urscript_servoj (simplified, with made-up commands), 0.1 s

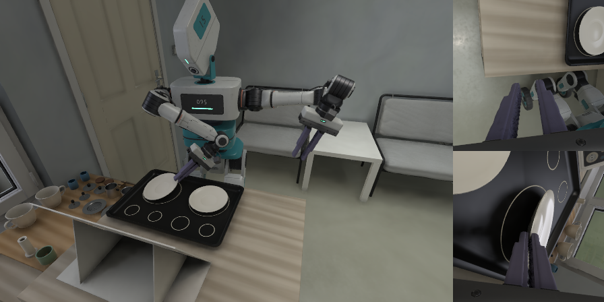R joints 105 -17 -119 96 -88 108 -102, 385 -67 832, 39 -70 -60, 29 -52 80, 4. L joints 123 77 -100 86 -64 108 16, 401 427 1004, 0 -34 -94, 0 -94 34, 24. Torso joints 263. Base. Camera 1139 301 1438, -85 -16 -50, -17 98 -3
right: servoj([1.8286, -0.3043, -2.0852, 1.6761, -1.5423, 1.8830, -1.7738])
right: rq_move(248)
left: servoj([2.1422, 1.3499, -1.7468, 1.5038, -1.1105, 1.8854, 0.2876])
left: rq_move(207)
set_torso([0.263])
set_base([0.000, 0.000, 0.0000])

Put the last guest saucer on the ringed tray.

right: servoj([1.8282, -0.3065, -2.0865, 1.6747, -1.5423, 1.8852, -1.7736])
right: rq_move(228)
set_base([0.000, 0.000, 0.0002])
